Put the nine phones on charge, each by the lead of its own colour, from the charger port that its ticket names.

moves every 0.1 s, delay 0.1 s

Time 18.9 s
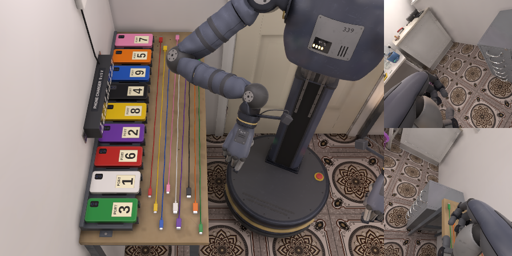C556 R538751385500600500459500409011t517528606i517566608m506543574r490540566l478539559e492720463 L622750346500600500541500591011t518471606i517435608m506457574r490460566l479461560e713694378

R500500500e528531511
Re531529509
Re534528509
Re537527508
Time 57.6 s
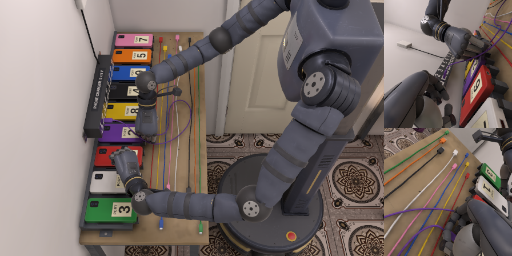C556 R466784432496598518501518402000t520538606i520550608m506544570r490541563l478539557e526728495 L441768396436564544495553415001t517465606i518442608m506457574r490460566l479461559e540726341

R482498505
R481498506
R479497506
R478497507
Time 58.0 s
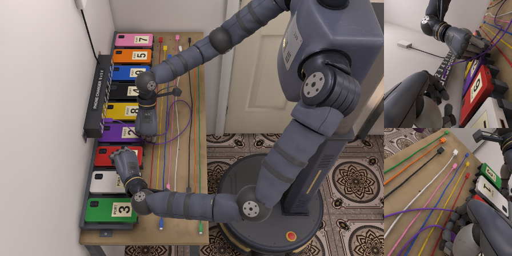C556 R466784432496598518501518402000t520538606i520550608m506544570r490541563l478539557e525728495 L441768396436564544495553416001t517465606i518442608m506457574r490460566l479461559e540726341

hold
hold
R478498506
hold
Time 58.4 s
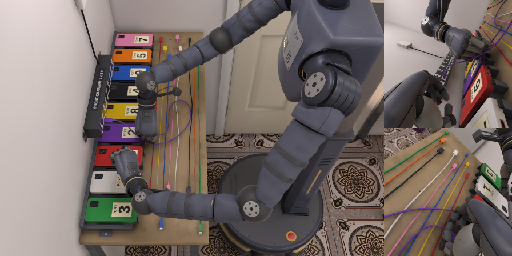C556 R466784432496598517501517402000t520538606i520550608m506544570r490541563l478539557e525727495 L441767396436564544495553416001t517465606i518442608m506457574r490460566l479461559e540726341

hold
R477497507
R476497508
R475497508
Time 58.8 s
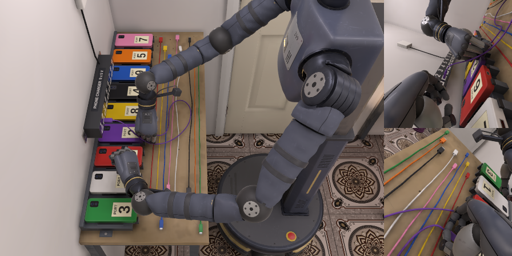C556 R466784432497598518501518402000t520538606i520550608m506544570r490541563l478539557e525727495 L441767396436564544495553416001t517465606i518442608m506457574r490460566l479461559e540726341

R473497508
hold
R473497509
hold
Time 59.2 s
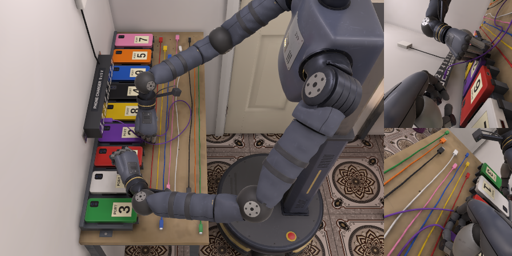C556 R466784432497598517501517402000t520539606i520551608m506544570r490541563l478539557e525727494 L441767396436564544495553416001t517465606i518442608m506457574r490460566l479461559e540726341

R481500509501501499500
hold
Rt496503499i502493496
Rt496504498i502492495r500500499
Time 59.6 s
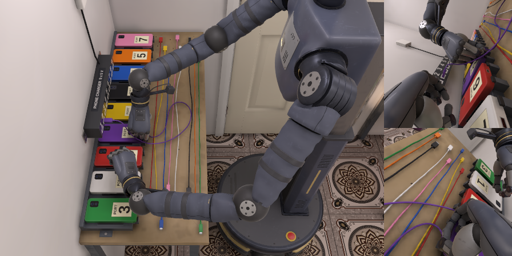C556 R460783434495598518500518402000t522540605i519550608m506544570r490541563l478539557e523725494 L440768396437564544496553415001t517465606i518442608m506457574r490460566l479461559e539726341

Rt497505498l501500499
Ri502491494m500500499
R497503503t497506497
R499503503t497507497i502490494r500501499l500501499
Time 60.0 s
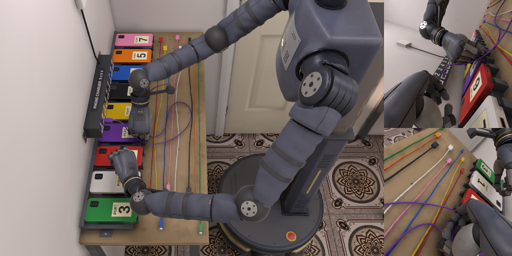C556 R460783434496598518500518402000t522540605i519550608m506544570r490541562l479539556e523725494 L440768396437564544496553415001t517465606i518442608m506457574r490460566l479461559e540726341

R502503503t497507496i502490493m500500499
R505503503t497508496i502490493
R508502502t498507497i502491494r500500499
R511501501t498505497i502492495
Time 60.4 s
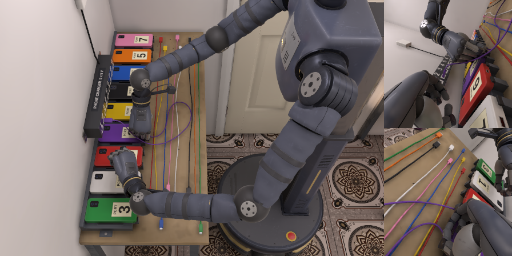C556 R461783434495598518500518402000t521540605i520550608m506544568r490541561l478540555e524726495 L440769396437564544496553415001t517465606i518442608m506457574r490460566l479461559e540726341

R511500500t499506497i502492494
R510499500i502491494
R510500500t499507496
R509500500t499508496i502490493
